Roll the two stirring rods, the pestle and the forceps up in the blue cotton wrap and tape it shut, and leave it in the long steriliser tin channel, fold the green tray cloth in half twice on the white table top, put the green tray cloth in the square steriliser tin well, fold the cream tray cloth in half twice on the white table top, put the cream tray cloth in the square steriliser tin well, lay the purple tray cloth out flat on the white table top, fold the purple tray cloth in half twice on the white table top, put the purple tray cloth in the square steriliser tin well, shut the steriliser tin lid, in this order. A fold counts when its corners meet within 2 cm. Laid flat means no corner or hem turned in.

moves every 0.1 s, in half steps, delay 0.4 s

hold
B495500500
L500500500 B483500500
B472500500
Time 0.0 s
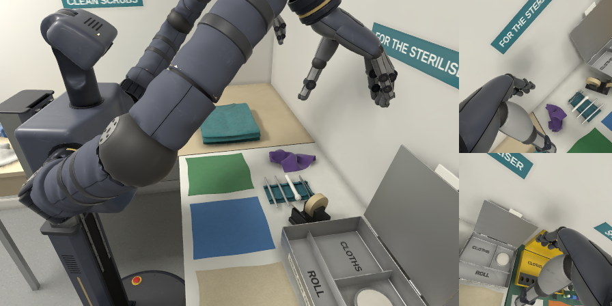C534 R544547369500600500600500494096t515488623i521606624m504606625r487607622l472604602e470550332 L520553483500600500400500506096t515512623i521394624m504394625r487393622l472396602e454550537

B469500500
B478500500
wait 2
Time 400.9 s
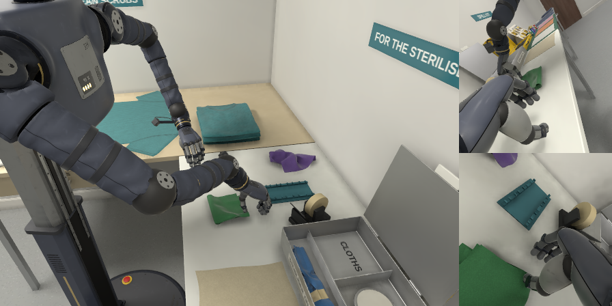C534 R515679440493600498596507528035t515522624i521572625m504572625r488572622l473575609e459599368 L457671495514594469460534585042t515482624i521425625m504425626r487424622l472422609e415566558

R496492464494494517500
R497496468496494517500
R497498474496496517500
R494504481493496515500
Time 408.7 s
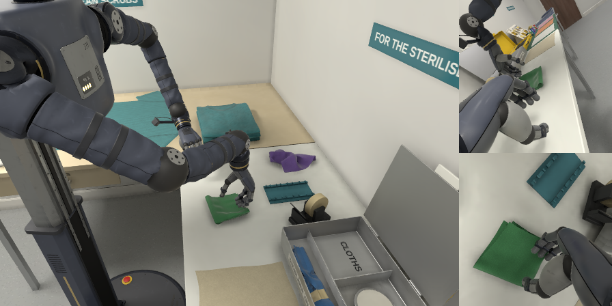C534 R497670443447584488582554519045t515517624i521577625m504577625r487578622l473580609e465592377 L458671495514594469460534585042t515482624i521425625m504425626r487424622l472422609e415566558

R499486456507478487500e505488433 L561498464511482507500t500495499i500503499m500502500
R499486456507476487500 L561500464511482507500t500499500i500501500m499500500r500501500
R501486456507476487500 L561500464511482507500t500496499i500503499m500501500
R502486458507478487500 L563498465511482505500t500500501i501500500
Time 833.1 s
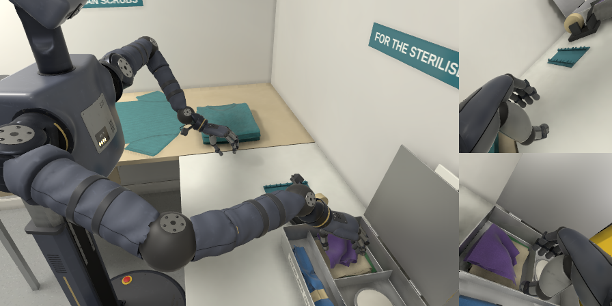C534 R569658383516599501599484506062t515508624i521587626m504583626r487586622l472589609e473597335 L494671512537593491410538520045t515483624i521423626m503423625r488423621l472420609e413580562

R513506491500494496500
R511510491502496496500
R507514493502496496500
R502516498500496496500
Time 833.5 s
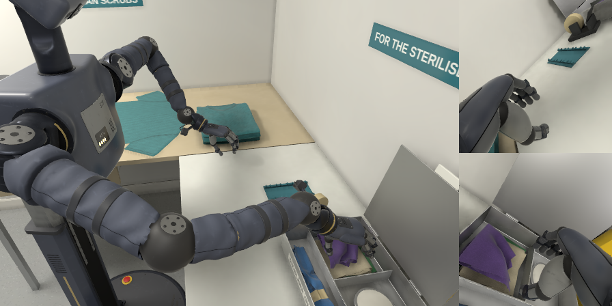C534 R573659381519598502598480510070t515504624i521589626m504589626r487590621l473591609e473598336 L494671512537593491410538520045t515483624i521423626m504423625r488423621l472420609e413580562

R500518498500498496500
R500518498
R500516498502498498500
R500516500502496498500
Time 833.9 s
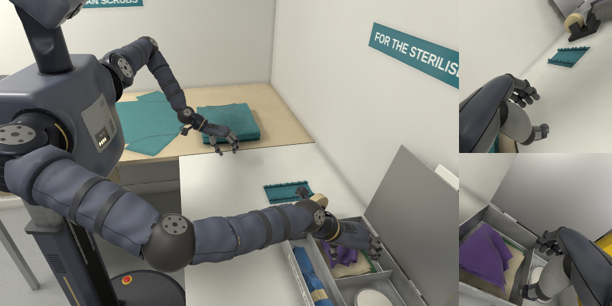C534 R575662380522597503596478514070t515504624i521589626m504589626r487590622l472592608e473600337 L494671512537593491410538520045t515483624i521423626m503423625r488423621l472420609e413580562

R500516498
R500510498500498498500
hold
hold
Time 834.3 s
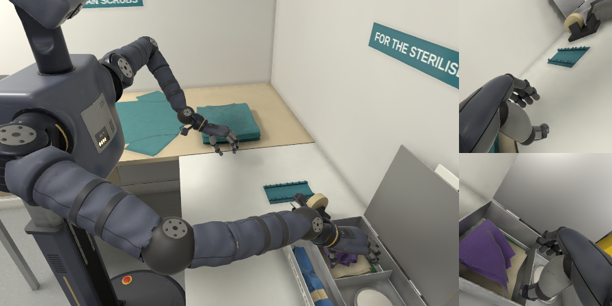C534 R575665379524597504596476515070t515504624i521589626m504589626r487590622l472592608e472602337 L494671512537593491410538520045t515483624i521423626m503423625r488423621l472420609e413580562

R500508502
R500516502
R500522502
R500520500
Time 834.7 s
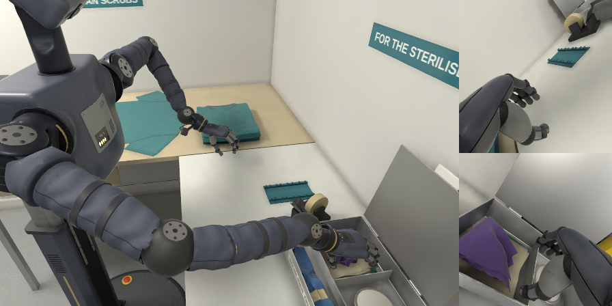C534 R575668379525597505595474517070t515504624i521589626m504589626r487590622l472592608e472604337 L494671512537593491410538520045t515483624i521423626m503423625r488423621l472420609e413580562

R500518502
R500516504
R499512508
R499506510
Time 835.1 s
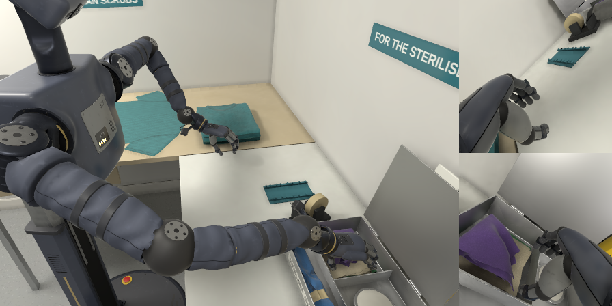C534 R576671379525597505595474517070t515504624i521589626m504589626r487590622l472592608e472605339 L494671512537593491410538520045t515483624i521423626m503423625r488423621l472420609e413580562

R499502510
R497500510e504496504
R497500510t501499500
R499500508t501498500
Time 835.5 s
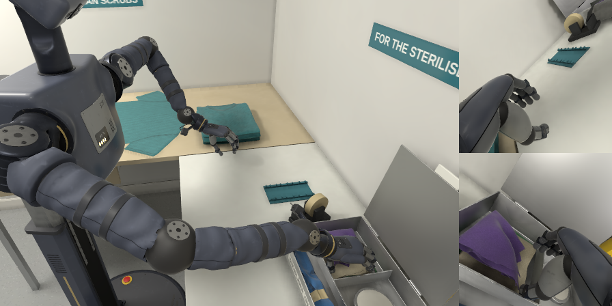C534 R576674380525597505595474517069t515505624i521589626m504589626r487590622l472592608e472607341 L494671512537593491410538520045t515483624i521423626m503423625r488423621l472420609e413580562

R498502504
hold
hold
R500498496
